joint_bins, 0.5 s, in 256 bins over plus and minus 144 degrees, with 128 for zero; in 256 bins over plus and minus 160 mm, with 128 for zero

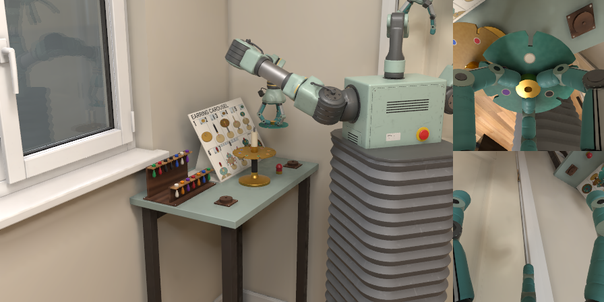R joints 2 146 75 101 -80 132 154, 206 -161 615, 42 0 -91, 65 70 30, 142, tips 0 -82 147, 71 41 147, -71 41 147. L joints 124 40 -127 103 -94 87 -17, 489 247 213, 0 1 -100, 74 -67 -1, 23, tips 0 19 131, 17 -9 131, -17 -9 131. Torso joints 392. Base. Camera -1546 959 729, 93 -23 -28, -25 -97 -2

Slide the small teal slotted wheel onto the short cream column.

128 128 128 128 128 128 128 255 128 128 128 128 128 128 128 128 128 133 142 129 133 121 138 118 14 128 128 128 128 128 128 128 128 128 129 128 128 128
